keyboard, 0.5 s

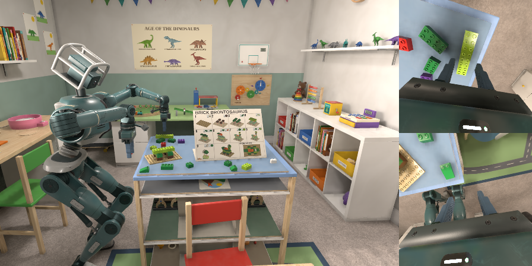R -334 451 1078, 0 100 -2, 7 -2 -100, 54. L -252 504 1663, -1 100 0, -7 0 100, 47. Base. Camera 584, 0 31 95, 100 0 0

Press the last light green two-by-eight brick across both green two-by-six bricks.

R> a1 L> a2 f13 l1
